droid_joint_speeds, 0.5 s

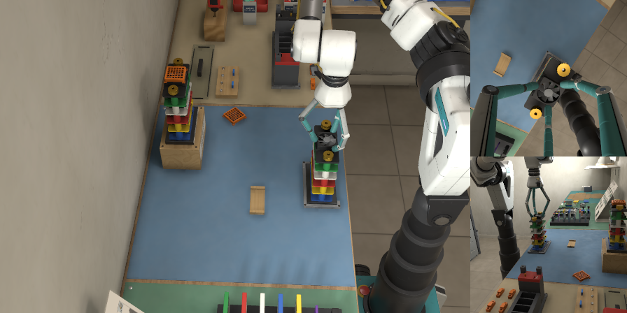R joints 118 50 -107 138 -75 81 84, 269 -134 196, -1 -2 -100, -100 0 1, 51, tips 0 -29 198, 29 16 199, -29 16 199. Torso joints 390. Base. Camera 435 868 1283, 5 -65 -76, -100 -4 -2

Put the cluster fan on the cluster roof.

[0.00, 0.00, 0.00, 0.00, 0.00, 0.00, 0.00, 0.65, 0.000, -0.022, 0.004, 0.039, 0.014, 0.006, -0.038, 0.017, 0.007, 0.000, 0.000, 0.000, 0.000]
